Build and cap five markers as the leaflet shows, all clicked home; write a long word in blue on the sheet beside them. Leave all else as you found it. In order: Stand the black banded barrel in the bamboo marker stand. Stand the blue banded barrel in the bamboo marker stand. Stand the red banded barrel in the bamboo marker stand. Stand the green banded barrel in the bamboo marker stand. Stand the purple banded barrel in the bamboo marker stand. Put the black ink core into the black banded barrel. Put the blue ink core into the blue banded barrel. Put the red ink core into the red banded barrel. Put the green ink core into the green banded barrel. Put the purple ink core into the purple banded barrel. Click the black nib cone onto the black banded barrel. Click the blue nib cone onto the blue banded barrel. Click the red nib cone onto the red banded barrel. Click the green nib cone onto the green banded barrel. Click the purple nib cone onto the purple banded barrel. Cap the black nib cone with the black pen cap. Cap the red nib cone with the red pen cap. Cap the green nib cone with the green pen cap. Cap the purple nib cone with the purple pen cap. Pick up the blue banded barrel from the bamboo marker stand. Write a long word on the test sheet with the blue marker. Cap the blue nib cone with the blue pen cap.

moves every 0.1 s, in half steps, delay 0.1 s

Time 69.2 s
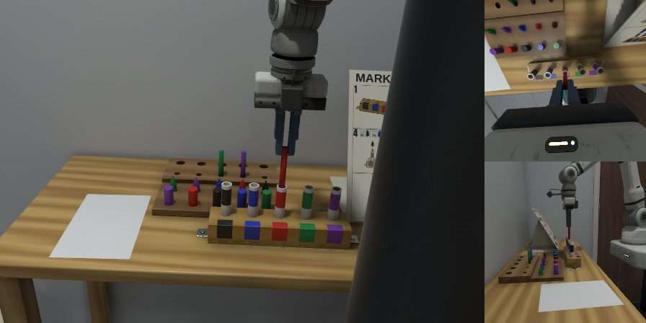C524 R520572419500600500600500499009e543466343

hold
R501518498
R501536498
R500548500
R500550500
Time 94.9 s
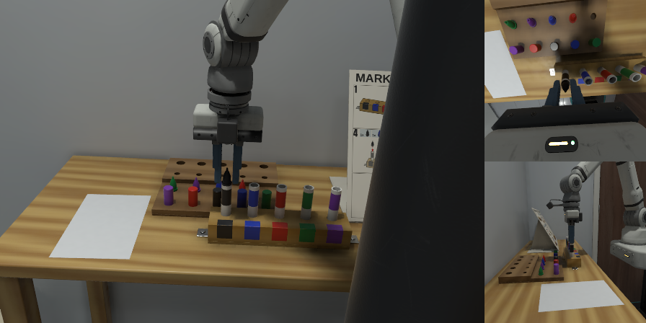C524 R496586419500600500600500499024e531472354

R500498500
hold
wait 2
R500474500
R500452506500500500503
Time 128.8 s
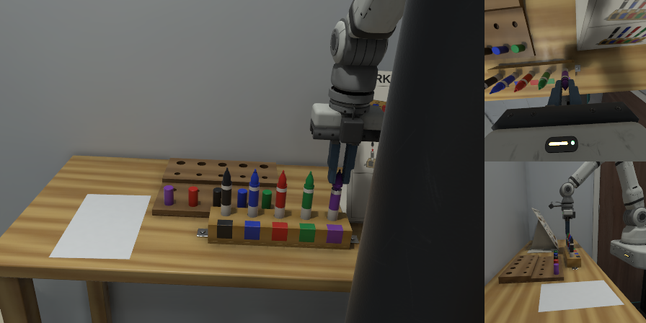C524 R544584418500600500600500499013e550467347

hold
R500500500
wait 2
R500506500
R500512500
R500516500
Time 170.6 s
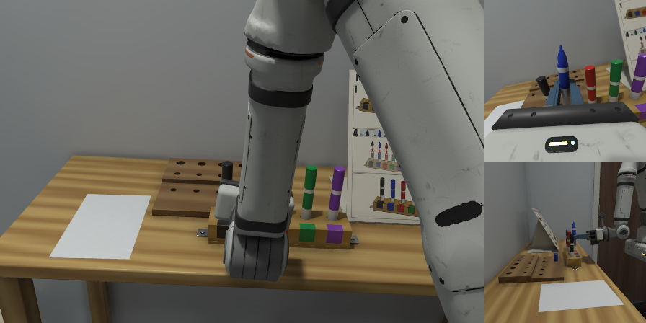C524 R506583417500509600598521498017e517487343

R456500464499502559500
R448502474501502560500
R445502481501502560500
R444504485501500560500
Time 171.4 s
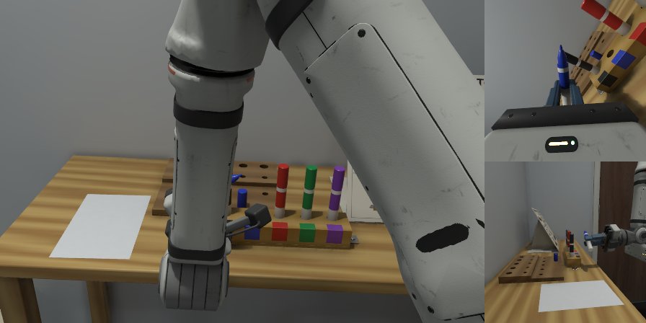C524 R484584406494507600544590497017e503489335

R446502486501500560500
R447502486501500560500
R447504486501500560500
R447504486501500560500
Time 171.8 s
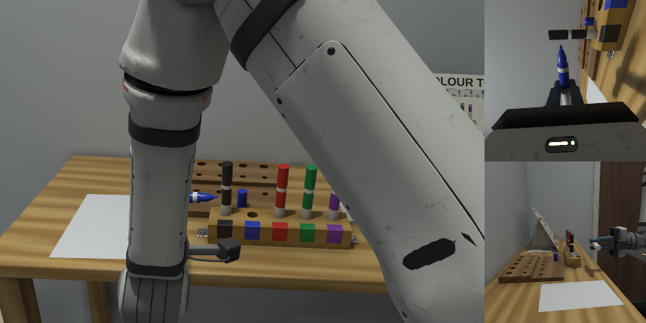C524 R472585403492504600500600496017e496493331

R449502487501500560500
R449502487498500561500
R447504486498500561500
R450504485499500559500
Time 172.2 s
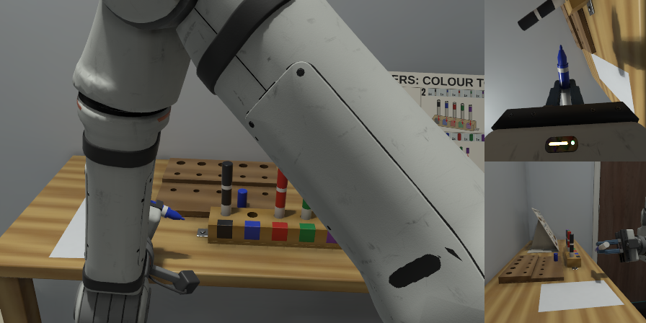C524 R461585400492501600455589496017e490496328

R451504488501500560500
R451502488501500560500
R452504490501500560500
R453504499501502560500
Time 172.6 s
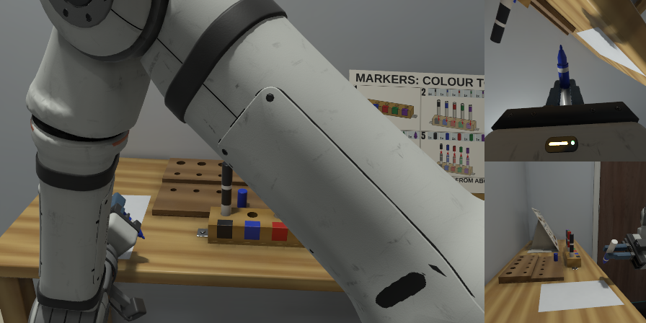C524 R449586397493497600417556496017e482502324

R458506510501502560500
R469504525502506561500
R483506534504508557500
R494512532503508544500
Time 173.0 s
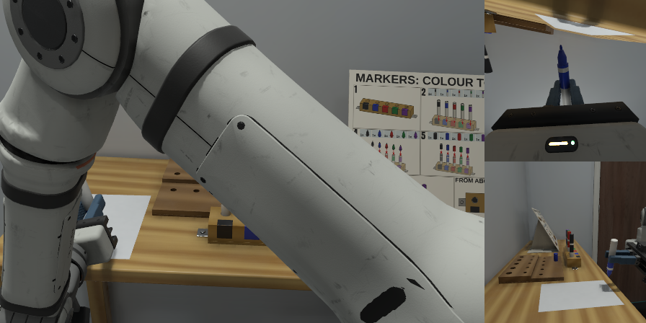C524 R442587401498493600402519499017e479507324

R500516523502504529500
R500514511501502515500
R501510503
hold
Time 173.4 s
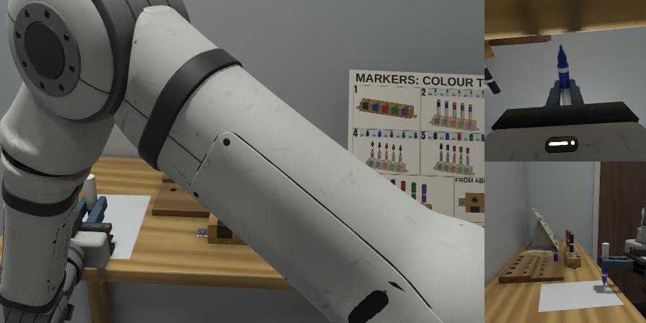C524 R442591405503492600400500503017e477512328

hold
R500500500
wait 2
R500500500
R500502500
R500506500
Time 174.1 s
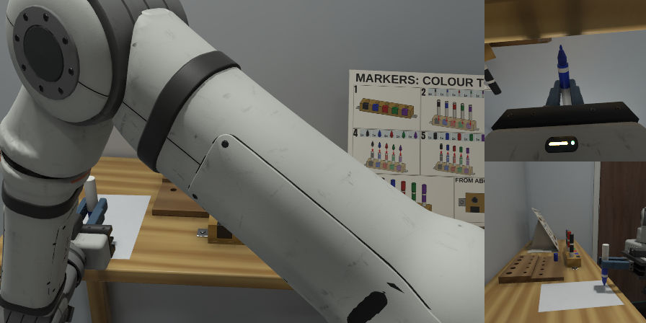C524 R442591405502492600400500503017e476513328

R500506500
R500504500
R500504500
R500504500
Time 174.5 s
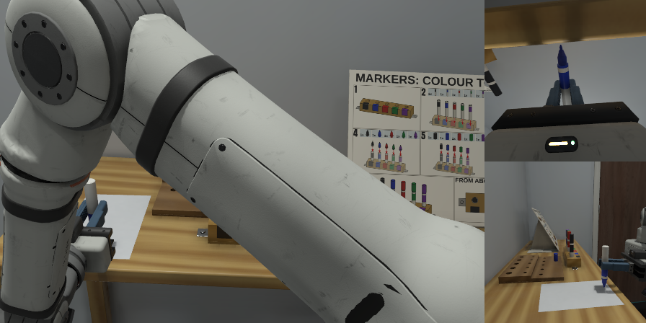C524 R442592405502492600400500503017e476513328

R500506500
R501506498
R501506498
R500504500
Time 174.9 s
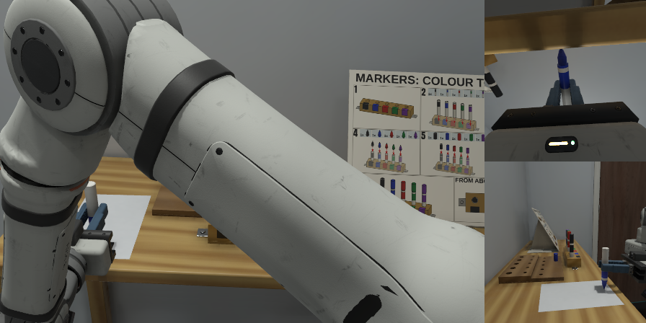C524 R442594405502492600400500503017e476514328

R500500500
hold
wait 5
R496500505
R490500509
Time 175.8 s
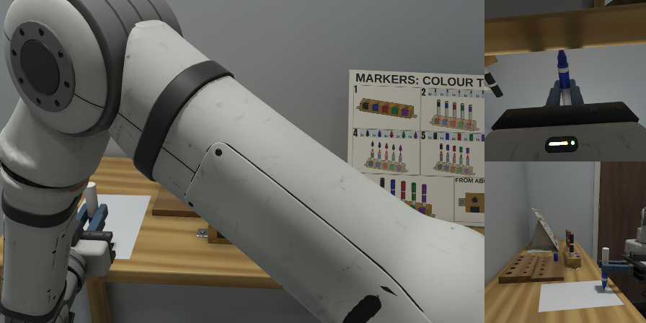C524 R442594405502492600400500503017e475515328

R495500507
R511500500
R518500498
R516500504
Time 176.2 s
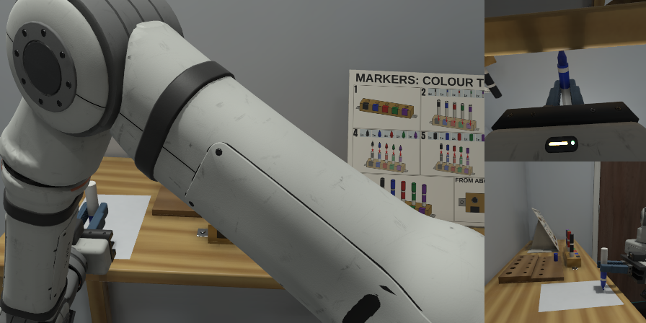C524 R442594406502492600400500502017e476515329

R505500508
R495500509
R486500508
R483500506
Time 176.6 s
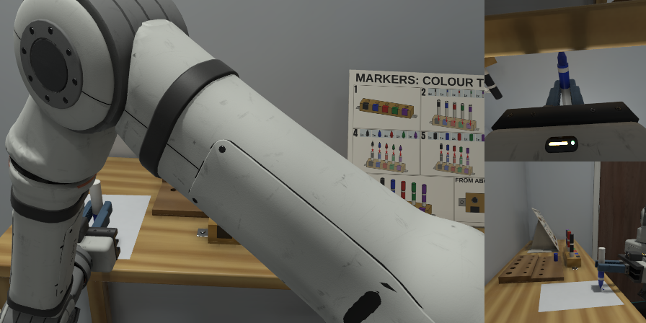C524 R443594408503492600400500503017e476515330

R492500503
R509500499
R517500500
R513500505
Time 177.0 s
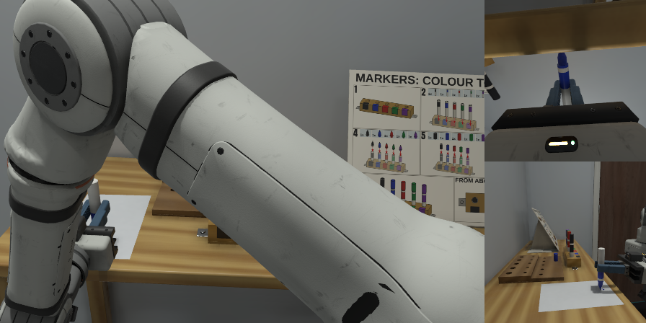C524 R443594408502492600400500502017e476515330

R503500508
R494500510
R486502510
R481500505
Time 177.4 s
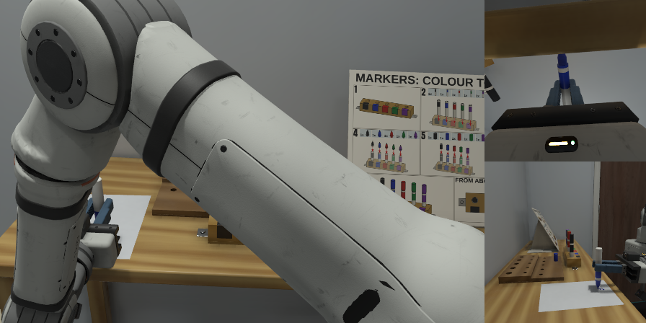C524 R443594410503492600400500503017e477515331

R488500504
R500500506
R501500509
R491500514
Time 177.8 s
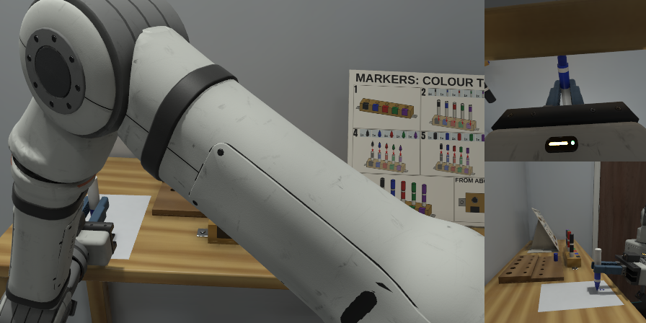C524 R441594411502492600400500502017e476516331

R480500512
R477500509
R482500502
R489500496
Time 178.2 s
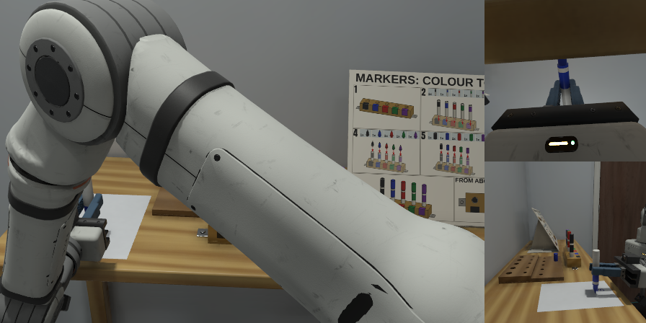C524 R437594413503492600400500503017e476518332

R503500493
R518500492
R533500493
R541500494
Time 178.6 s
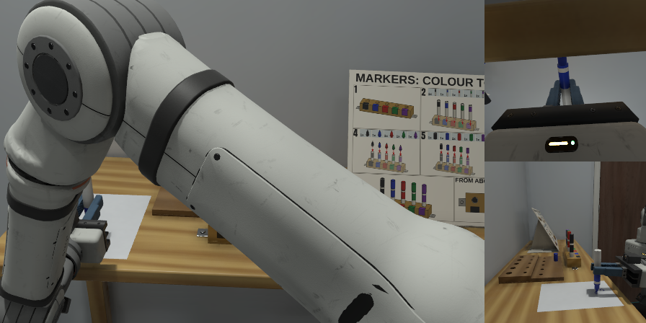C524 R440594412502492600400500502017e476517332

R524500499
R496500505
R481500510
R485500511
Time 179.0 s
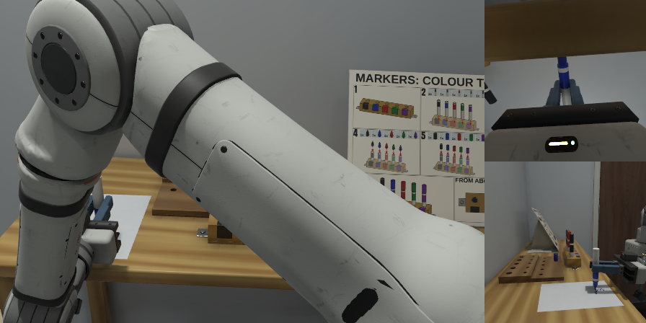C524 R442594412503492600400500503017e477516332

R496500509
R506500507
R514500503
R517500500
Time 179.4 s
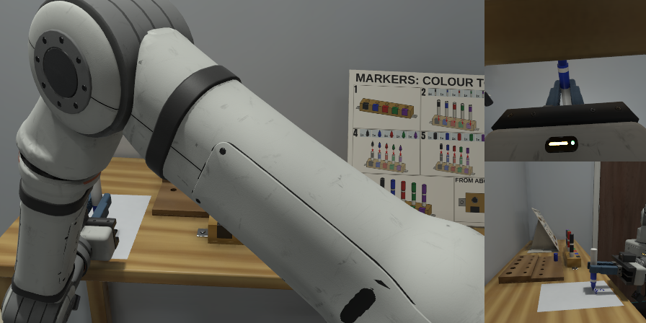C524 R441594414503492600400500503017e477517333

R513500501
R507500505
hold
R501500503
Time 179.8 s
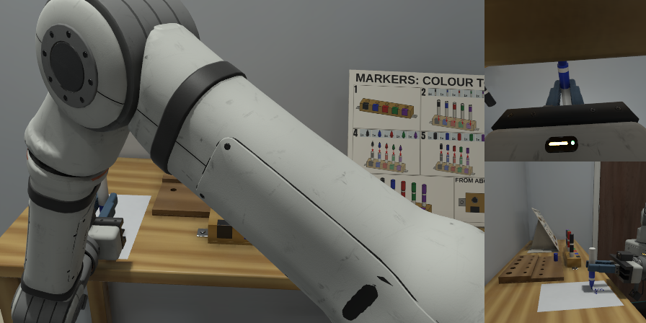C524 R444594415502492600400500502017e478516334

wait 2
R499500502
R495500509
R489500513
R485502511
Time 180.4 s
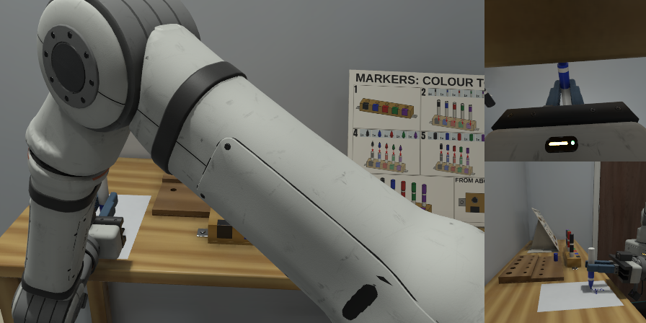C524 R443594415503492600400500503017e478516334

R485502505
R489500500
R496502494
R505502491
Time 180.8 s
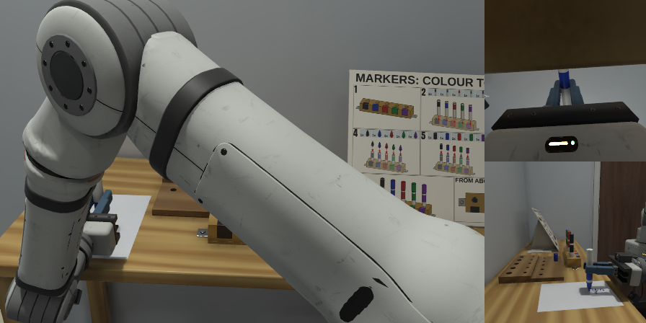C524 R440594417503492600400501503017e477518334

R514500492
R517500496
R516500502
R509500510
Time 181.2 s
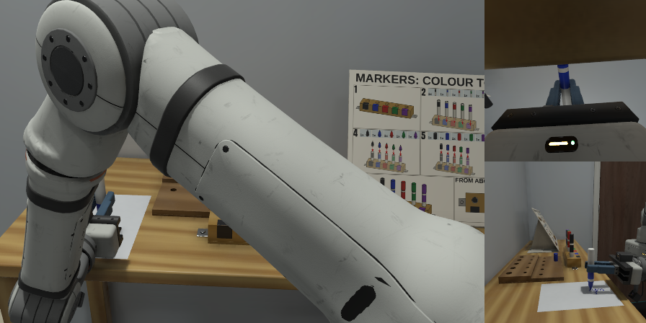C524 R443594415502492600400500502017e478516334

R501500513
R492500514
R489500513
R485500511
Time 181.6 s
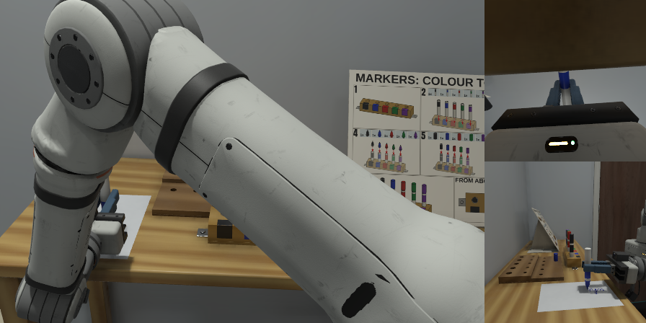C524 R443594418503492600400500503017e478517336

R487500506
R490500498
R496500494
R505500491
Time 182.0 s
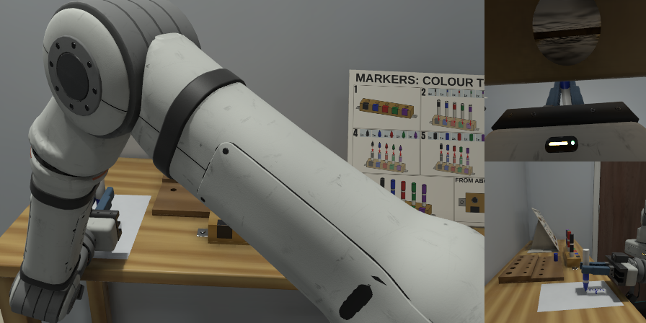C524 R440594419503492600400500503017e478518336

R514500492
R517500496
R514500503
R507500509
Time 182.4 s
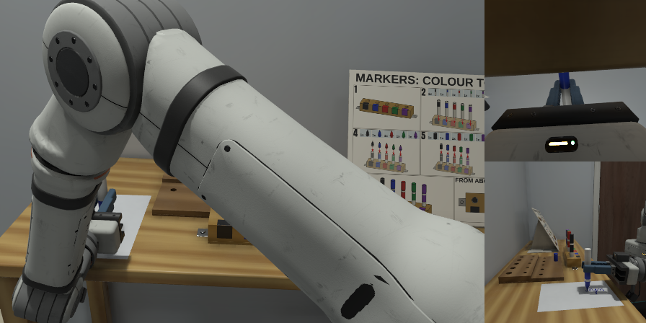C524 R443594418502492600400500502017e478517336

R499500513
R487500517
R476502517
R469502514
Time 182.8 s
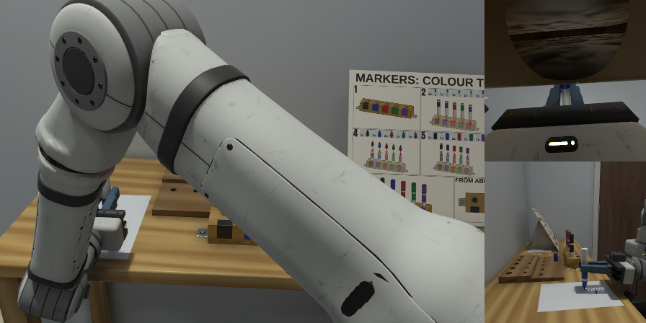C524 R442594421503492600400500503017e478519337

R469500508
R476500501
R489502496
R508500490
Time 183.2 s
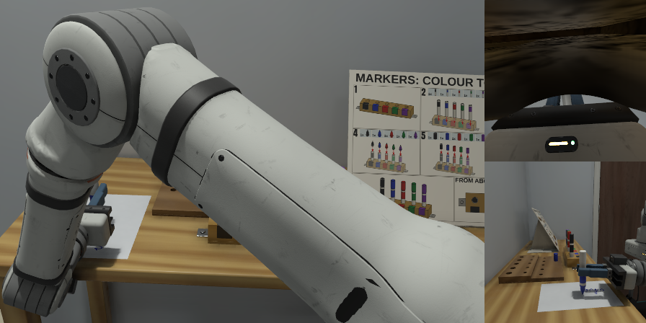C524 R436594422503492600400500503017e477521337

R523500490
R533500493
R533500498
R525500503
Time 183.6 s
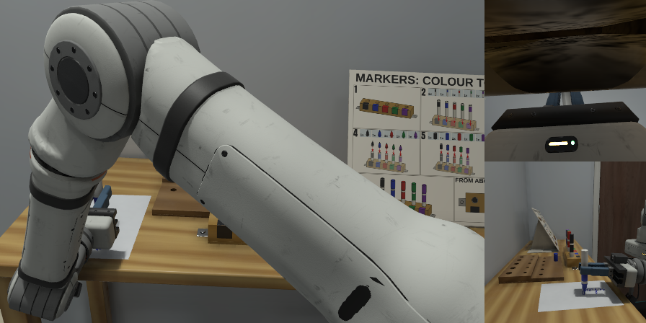C524 R440594421502492600400500502017e478519337

R514500508
hold
hold
R500500500
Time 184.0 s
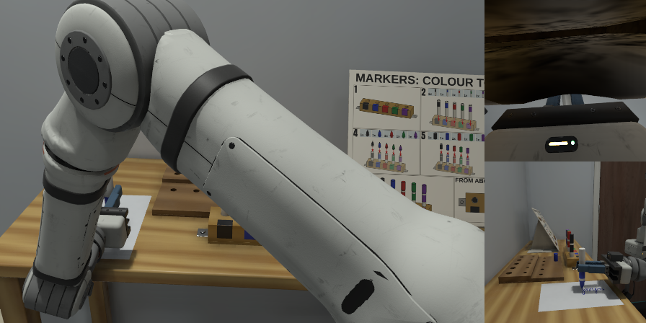C524 R444594422502492600400500502017e479517338

hold
R497500503
R486500510
R473500513
R468502511
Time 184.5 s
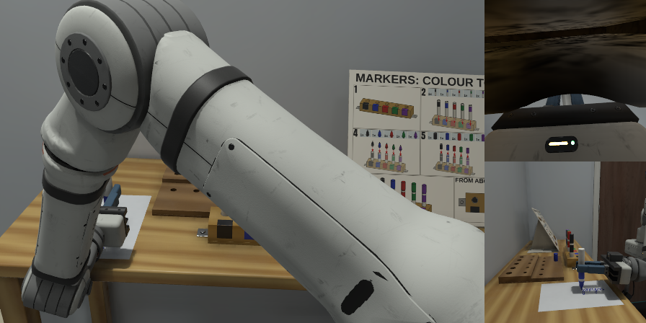C524 R442594423503492600400500503017e479519338

R469502508
R478500502
R489500496
R507500492
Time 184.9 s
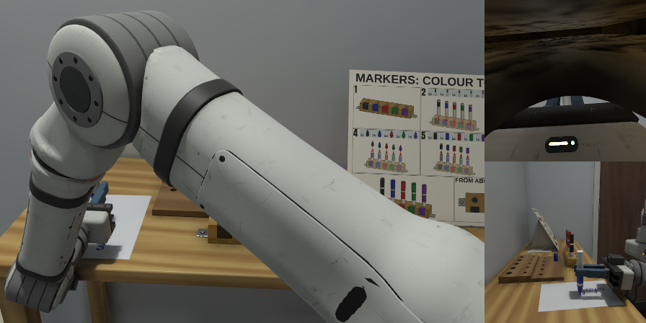C524 R436594424503492600400501503017e477521337

R523500490
R533500493
R533500498
R525500503
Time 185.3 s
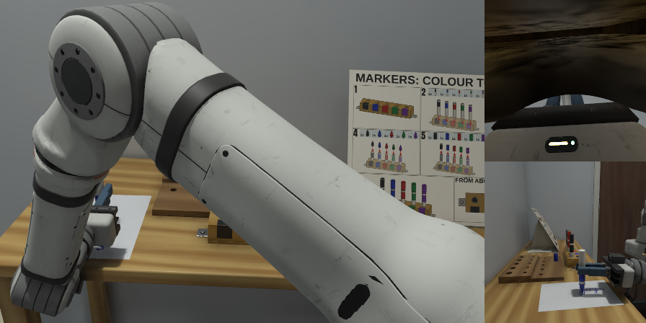C524 R440594423502492600400500502017e478519337

R514500508
R500500511
R489500511
R480500507
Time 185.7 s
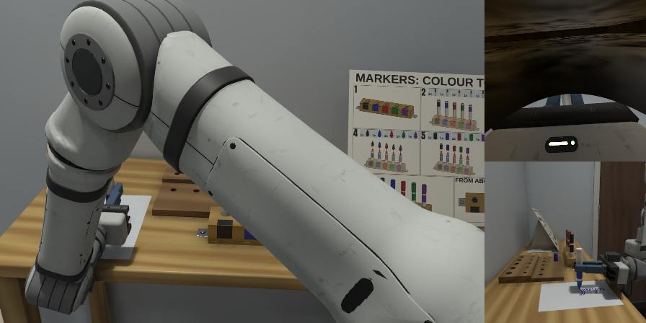C524 R443594424502492600400500503017e480518339

R481500504
R494500504
R503500508
R501500513
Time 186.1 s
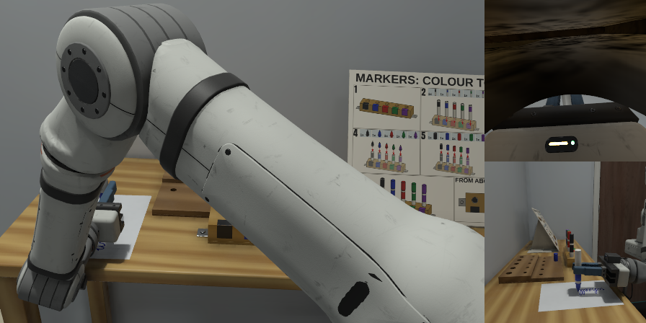C524 R440594425503492600400501503017e479520339

R494500515
R497502514
R501500509
R501500498
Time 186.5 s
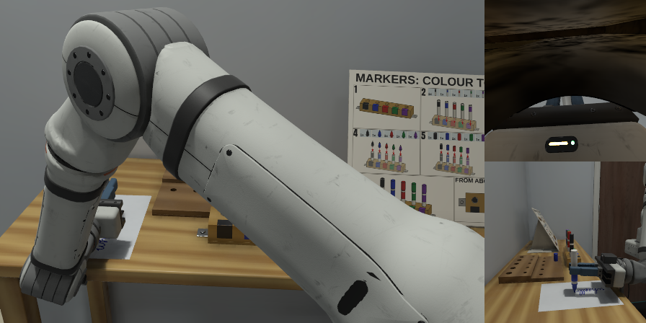C524 R440594428503492600400500503017e479521340

R502500488
R508500484
R515500489
R516500498
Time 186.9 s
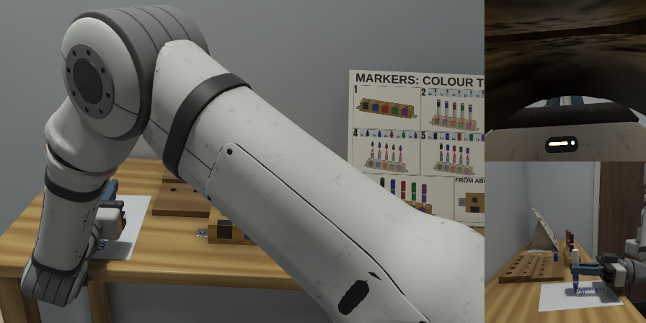C524 R441594427502492600400500502017e480520340

R512500507
R500500511
R489500513
R483500511
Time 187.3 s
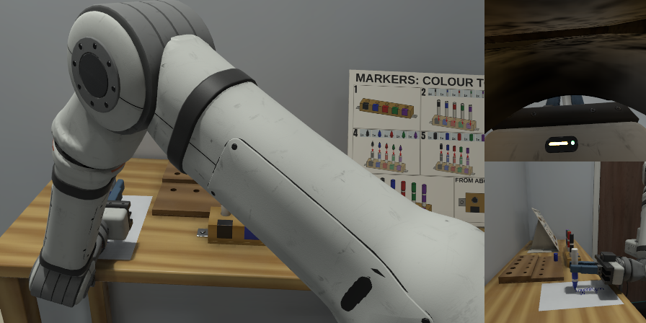C524 R443594428503492600400500503017e480520341

R486500508
R502500501
R515500499
R518500503
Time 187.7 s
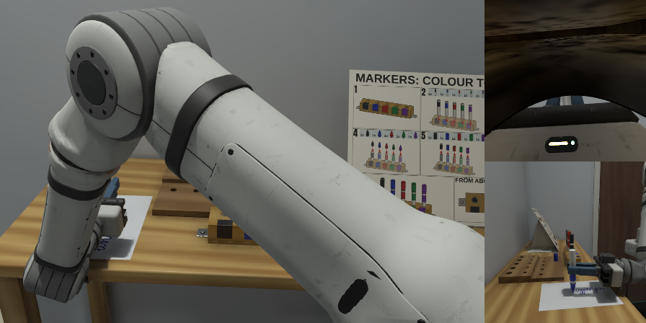C524 R442594429502492600400500502017e480520341

R508502507
R494500510
R483500511
R480502507
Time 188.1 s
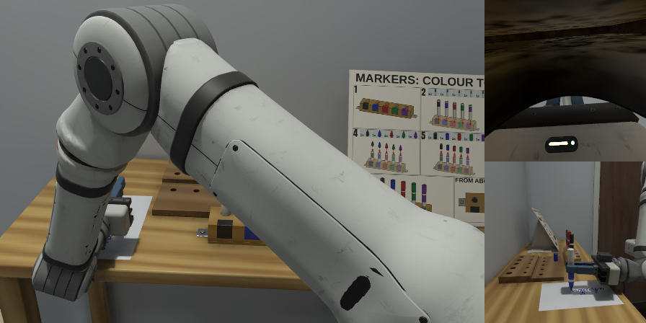C524 R442594431503492600400501503017e481521342

R483502504
R495500502
R503500503
R503500508
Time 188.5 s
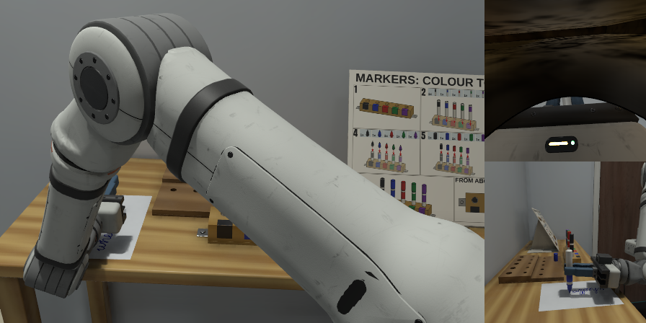C524 R440594431503492600400501503017e480522342

R505500510
R511500504
R516500498
R515500501
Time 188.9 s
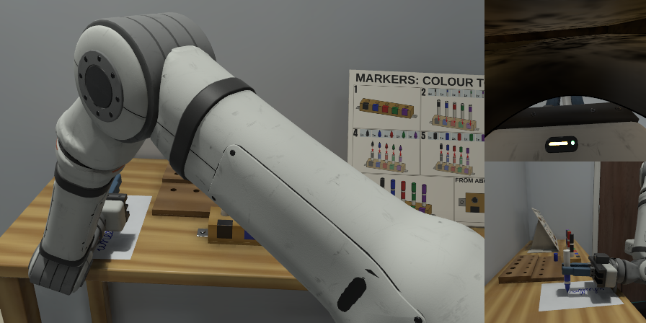C524 R441594433502492600400500502017e481522343

R511500504
hold
R502500501
hold
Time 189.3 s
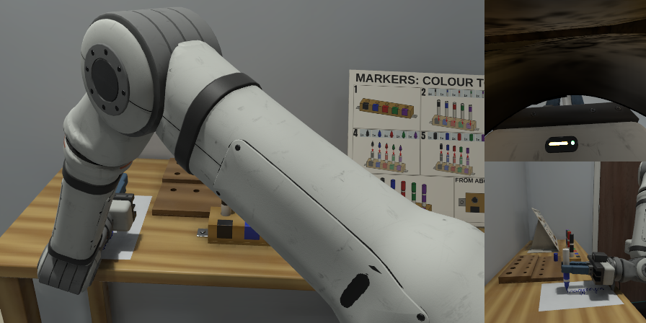C524 R443594433502492600400500502017e482521343

hold
R497500501
R490500505
R482500508
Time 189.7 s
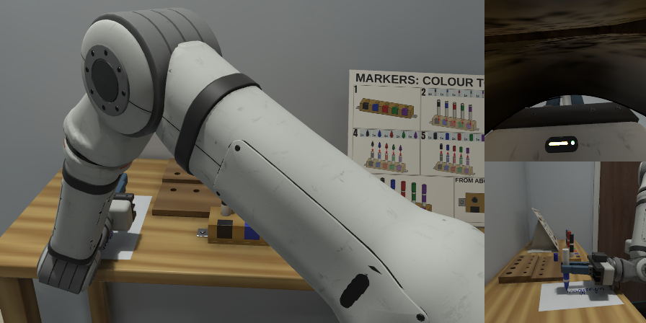C524 R443593433503492600400500503017e482521343

R480500507
R483500506
R495500502
R505500504
